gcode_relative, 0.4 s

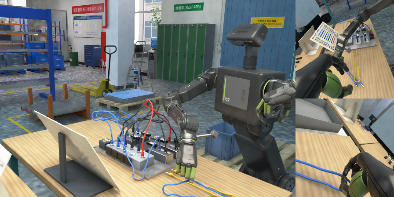R 498 201 82, 5 9 -99, 59 80 10, 0, tips 17 37 107, 20 51 108, 6 45 63, -10 43 56, -22 42 51. L 280 350 347, -18 -16 -97, -65 76 -1, 35, tips 15 -22 124, 24 -72 126, 6 -72 125, -10 -40 66, -22 -39 59. Base. Camera 1087 925 612, -47 -85 -23, -88 47 3

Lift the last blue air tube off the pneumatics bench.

T1 G91 G1 X-3.0 Y3.1 Z49.2 A1.0 B-1.6 C1.4 S0.6
